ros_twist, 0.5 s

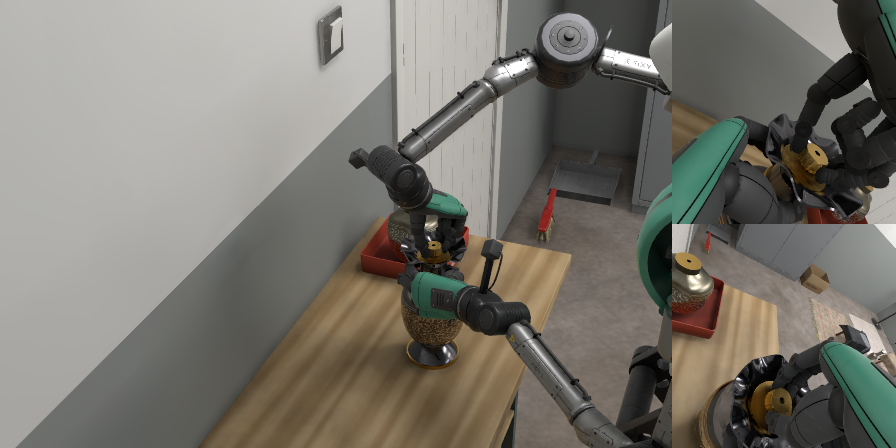R 474 -48 233, -1 1 -100, -43 -90 -1, 20, tips 16 30 124, 24 65 125, 6 63 125, -10 43 56, -22 42 51. L 475 -45 188, 34 -89 -31, -94 -35 -2, 39, tips 16 -19 124, 24 -72 125, 7 -74 125, -10 -43 56, -22 -42 51. Base. Camera 37 1178 1094, 38 -76 -53, -90 -42 -5

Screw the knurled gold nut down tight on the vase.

right_twist: {linear: {x: 0.002, y: -0.001, z: 0.014}, angular: {x: 0.01, y: -0.02, z: 1.28}}
right_gripper: {position: 0.035}
right_thumb: {thumb_x: -0.001, thumb_y: -0.023, thumb_z: 0.002}
right_index: {index_x: 0.001, index_y: 0.018, index_z: 0.001}
right_middle: {middle_x: 0.000, middle_y: 0.018, middle_z: 0.001}
right_ring: {ring_x: 0.000, ring_y: -0.001, ring_z: 0.006}
right_little: {little_x: -0.001, little_y: -0.001, little_z: 0.004}
left_twist: {linear: {x: 0.000, y: 0.000, z: 0.000}, angular: {x: 0.00, y: 0.00, z: 0.00}}
left_gripper: {position: 0.024}
left_thumb: {thumb_x: 0.000, thumb_y: 0.000, thumb_z: 0.000}
left_index: {index_x: 0.000, index_y: 0.000, index_z: 0.000}
left_middle: {middle_x: 0.000, middle_y: 0.000, middle_z: 0.000}
left_ring: {ring_x: 0.000, ring_y: 0.000, ring_z: 0.000}
left_little: {little_x: 0.000, little_y: 0.000, little_z: 0.000}
cmd_vel: {linear: {x: 0.000, y: 0.000}, angular: {z: 0.000}}
